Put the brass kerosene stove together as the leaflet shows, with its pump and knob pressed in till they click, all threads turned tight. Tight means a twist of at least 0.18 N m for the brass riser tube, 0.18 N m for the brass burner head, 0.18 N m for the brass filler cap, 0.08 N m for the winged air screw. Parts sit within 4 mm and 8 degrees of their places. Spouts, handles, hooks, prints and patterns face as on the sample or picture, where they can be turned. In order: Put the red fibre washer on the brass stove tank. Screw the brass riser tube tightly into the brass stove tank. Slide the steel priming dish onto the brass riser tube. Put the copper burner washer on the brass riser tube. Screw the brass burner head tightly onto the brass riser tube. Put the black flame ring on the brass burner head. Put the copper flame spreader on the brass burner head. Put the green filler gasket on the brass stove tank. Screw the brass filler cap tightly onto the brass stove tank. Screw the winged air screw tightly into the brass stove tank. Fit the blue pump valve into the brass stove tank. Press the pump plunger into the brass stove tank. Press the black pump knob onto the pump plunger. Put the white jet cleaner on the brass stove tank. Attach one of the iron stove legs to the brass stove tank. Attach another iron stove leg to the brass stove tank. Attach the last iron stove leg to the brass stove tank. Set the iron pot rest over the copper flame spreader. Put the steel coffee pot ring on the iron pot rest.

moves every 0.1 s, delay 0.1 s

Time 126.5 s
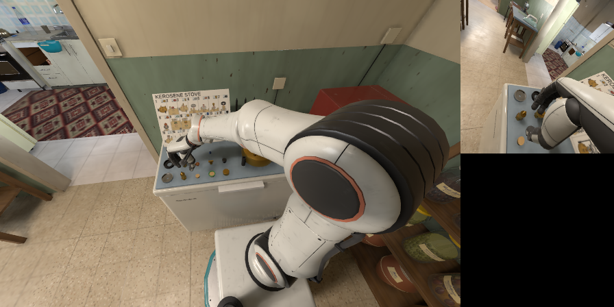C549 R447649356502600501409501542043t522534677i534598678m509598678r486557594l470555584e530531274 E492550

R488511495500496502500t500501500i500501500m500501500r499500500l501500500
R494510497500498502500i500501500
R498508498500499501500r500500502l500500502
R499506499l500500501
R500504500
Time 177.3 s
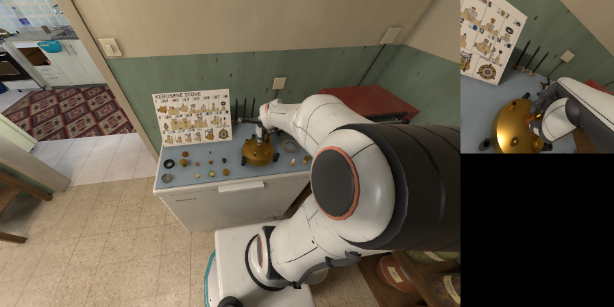C549 R542643392500600501530499595011t521550675i534581678m508583678r486560580l469560572e536531267 E492550

R501502499499520500500
R501502499499520499500
R501503499498520499500
R502502499498520500500
R502502499499520500500
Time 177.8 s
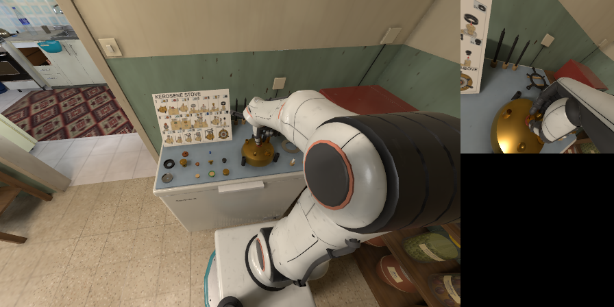C549 R541643392500600500563500578011t521550675i534580678m508583678r486560580l469560572e535531272 E492550

R502503499499520500500
R502503498499520500500
R501502498499520500500
R501502499498520500500
R502502499498520500500t501527490r499501499
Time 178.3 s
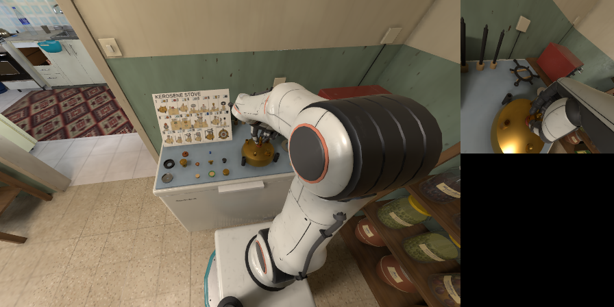C549 R541643392501600501587499550011t521550675i534580678m508583678r486560580l469560572e533532280 E492550

R502503498499520500500
R502503498499520500500
R502502498499520500500
R501502498499520501500
R501502498499520501500
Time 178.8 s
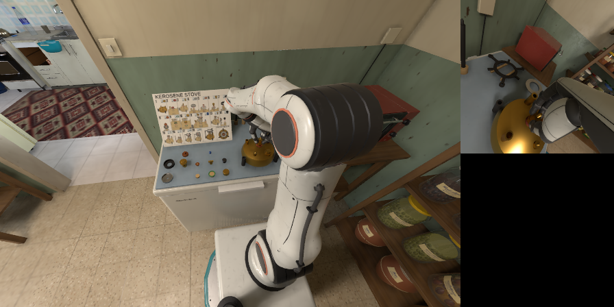C550 R542643393501600501599499514011t520550675i534580677m508583678r485561579l469560572e530535291 E492550

R502503498499520500500
R501502498499521500500
R501502497499521501500
R501503497499520501500t505528490i497489495m500482491r500501500
R501502497499520501500
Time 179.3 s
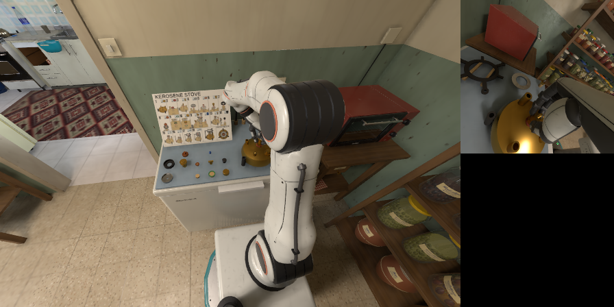C550 R542643393502600500597498477011t518549675i534579677m508583678r485561579l469560572e528539302 E492550

R501502497499519501500
R501502497499512501500
R500502496500505501500t509528490i498490496
R500502496
hold
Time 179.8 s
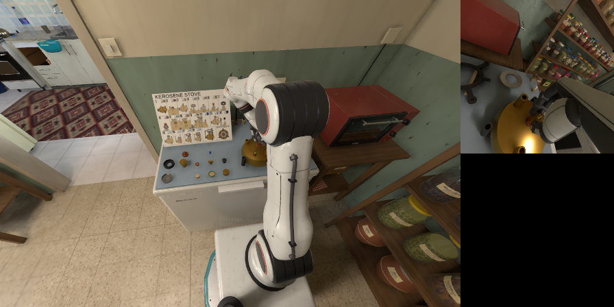C550 R542643393502600500592498460011t516549675i534578677m509584678r486561579l469560572e528541306 E492550

R500502497499501501500
R500502497499503501500t510528489
R500502497499505501500
R500502497500506501500t511529489m498481490
R500502498500505501500
